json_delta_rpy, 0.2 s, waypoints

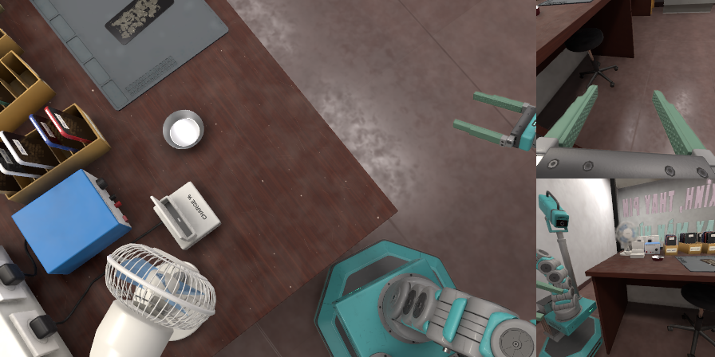R 412 -223 756, 76 45 -47, 41 -89 -20, 80. Camera 295 320 1694, 18 -10 -98, -44 -90 1

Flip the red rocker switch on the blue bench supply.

{"arm": {"position": {"x": 0.2, "y": 0.6, "z": 23.8}}}
